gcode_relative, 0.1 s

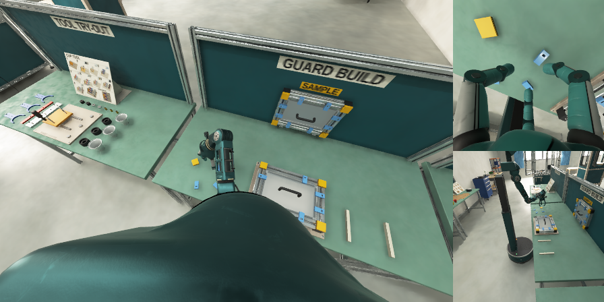R 461 181 114, -1 -1 -100, -5 -100 1, 58, tips 0 -37 152, 32 19 152, -32 19 153. Base. Camera 97 15 842, 52 12 -85, 22 -97 0

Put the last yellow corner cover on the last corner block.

G91 G1 X4.8 Y28.6 Z-8.9 A0.1 B-0.2 C2.2 S58.3
